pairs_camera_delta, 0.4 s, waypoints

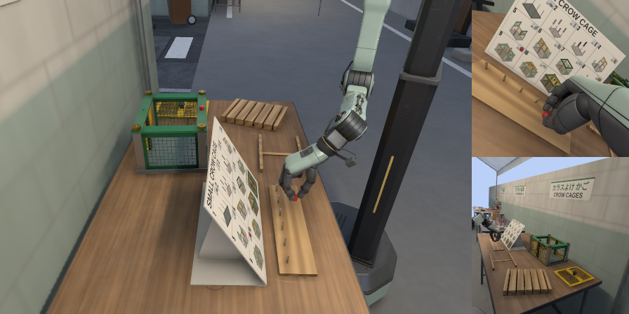R 187 112 1041, -3 84 55, -100 -3 0, 7, tips 19 44 149, 32 71 150, 8 68 149, -13 49 72. Base. Camera 737, 3 -84 -55

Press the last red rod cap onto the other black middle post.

position x=-57 y=-79 z=+27 rotation rx=+0.2 ry=+1.8 rz=+1.4 grip=-7 thumb thumb_x=+3 thumb_y=+19 thumb_z=-7 index index_x=-3 index_y=-12 index_z=-4 middle middle_x=+0 middle_y=-7 middle_z=-3 ring ring_x=+0 ring_y=+1 ring_z=-4 | base forward=+0 left=+0 turn_left=+0.0
